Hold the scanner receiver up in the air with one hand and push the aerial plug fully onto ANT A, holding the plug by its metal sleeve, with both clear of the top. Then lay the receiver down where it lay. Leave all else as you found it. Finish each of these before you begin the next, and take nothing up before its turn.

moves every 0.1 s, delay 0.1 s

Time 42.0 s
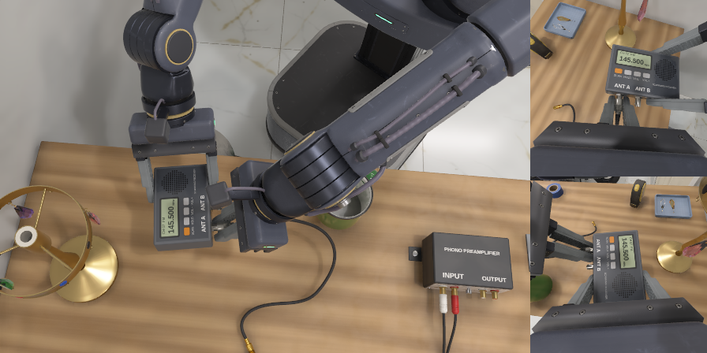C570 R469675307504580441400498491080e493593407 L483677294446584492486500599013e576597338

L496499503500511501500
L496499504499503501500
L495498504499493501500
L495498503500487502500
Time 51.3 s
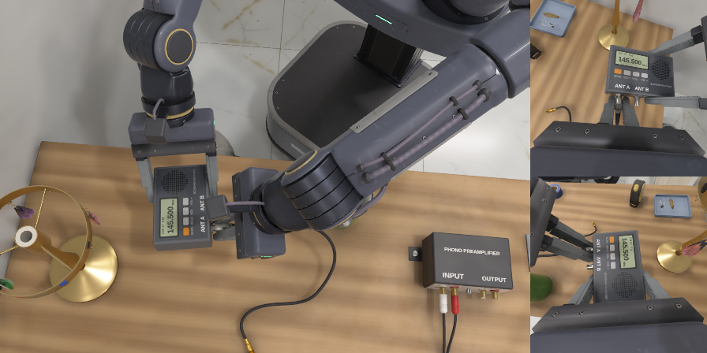C570 R469675307504580441400499491080e493593407 L483676295446584500492495600013e577602334

L496498500481500500500
L496497500484500500500
L496497501489500500500
L495498502499500501500
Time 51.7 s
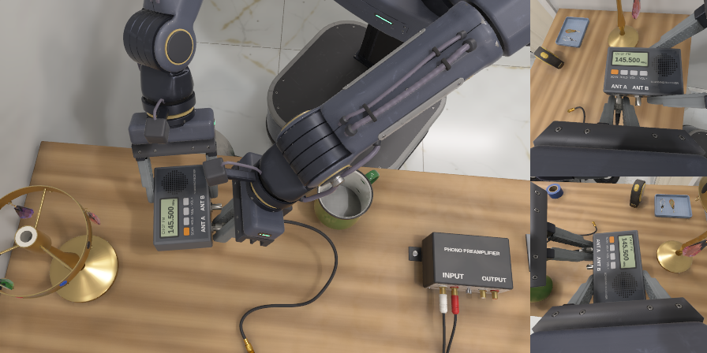C570 R469675307504580441400499491080e493593407 L483676294448583478492520598013e575593341

L495499503510501502500
L496499503515501503500
L496498503515501503500
L495497503509501502500
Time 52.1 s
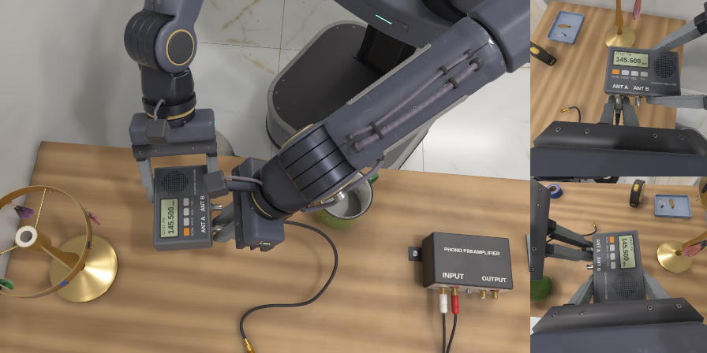C570 R469675307504580441400498491080e493593407 L483676294447584490492506599013e576596338

L495498503
hold
hold
L501498502500498500500
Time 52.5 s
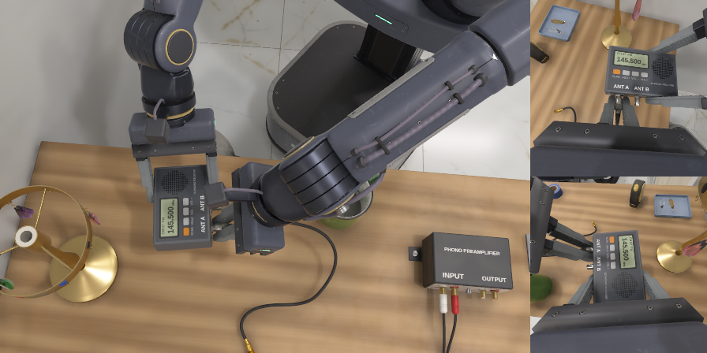C570 R469675307504580441400498491080e493593407 L483676294447585495492501600013e577599336

L507498502500496499500
L509498502500496499500
L508499502500497498500
L505499501
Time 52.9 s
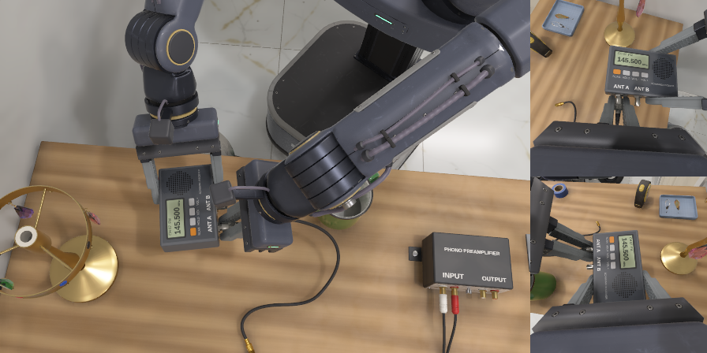C570 R472675307507580441401500488080e493593407 L485676295448585493488500599013e578597337

L503499501
hold
hold
L500498501500501501510
L499498501500501501513
